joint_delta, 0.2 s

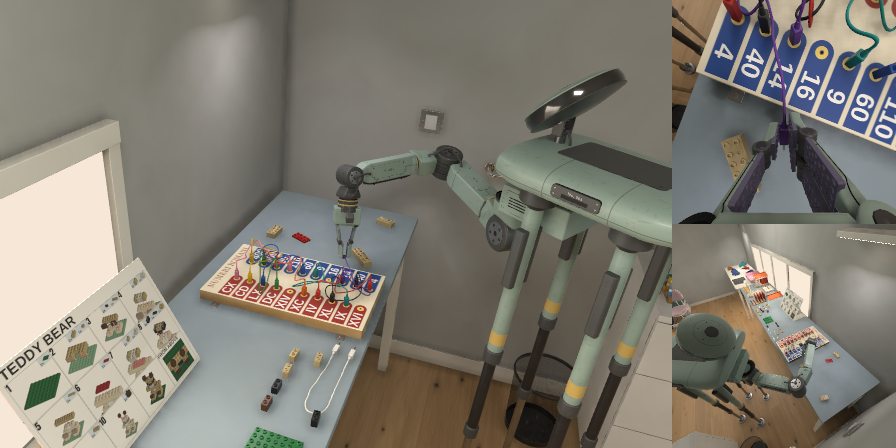R joints 19 103 -90 101 -64 80 -66, 605 307 848, -22 16 -96, 56 83 1, 11. Torso joints 598. Base. Camera -531 1322 1749, 67 -57 -47, -62 -78 7

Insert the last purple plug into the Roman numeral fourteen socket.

R502489546462561514499489 B500500500
